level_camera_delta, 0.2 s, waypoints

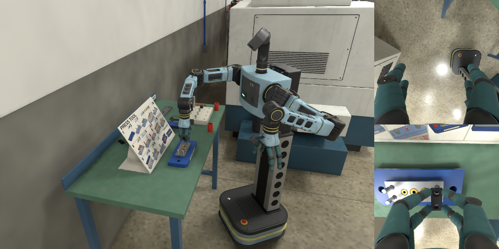R -32 791 1320, 0 100 -1, 25 1 97, 17, tips 19 -16 130, 19 17 131, -19 17 130, -19 -16 130. L 321 657 908, 0 100 0, -31 0 95, 112, tips 19 66 131, 19 -66 131, -19 -66 131, -19 66 131. Base. Camera 1738, -1 47 88, 100 3 0

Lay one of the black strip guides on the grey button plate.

R499508500500500500485t500510497i500483493m500485494r500515494 L500500500 B500500500
